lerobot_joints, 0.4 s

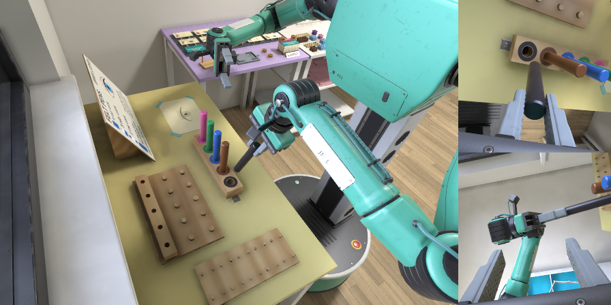R joints -34 54 19 127 143 -51 3, 386 -277 284, 34 94 0, 0 0 -100, 70. L joints 64 24 -76 120 66 -85 92, 445 -37 213, 9 -33 -94, 1 -94 33, 22. Torso joints 661. Base. Camera 812 344 733, -41 -55 -72, -85 53 8
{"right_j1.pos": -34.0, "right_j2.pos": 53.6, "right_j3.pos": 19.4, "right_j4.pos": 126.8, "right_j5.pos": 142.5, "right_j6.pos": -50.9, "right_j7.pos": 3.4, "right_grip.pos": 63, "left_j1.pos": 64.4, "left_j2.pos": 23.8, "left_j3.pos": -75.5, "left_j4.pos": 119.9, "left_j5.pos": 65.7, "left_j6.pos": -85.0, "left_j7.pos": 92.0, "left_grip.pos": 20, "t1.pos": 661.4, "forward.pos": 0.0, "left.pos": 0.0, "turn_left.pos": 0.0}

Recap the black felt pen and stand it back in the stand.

{"right_j1.pos": -34.0, "right_j2.pos": 53.6, "right_j3.pos": 19.4, "right_j4.pos": 126.9, "right_j5.pos": 142.5, "right_j6.pos": -50.9, "right_j7.pos": 3.4, "right_grip.pos": 63, "left_j1.pos": 70.3, "left_j2.pos": 12.0, "left_j3.pos": -81.3, "left_j4.pos": 108.5, "left_j5.pos": 71.9, "left_j6.pos": -96.0, "left_j7.pos": 90.3, "left_grip.pos": 0, "t1.pos": 661.8, "forward.pos": 0.1, "left.pos": 0.0, "turn_left.pos": 0.0}
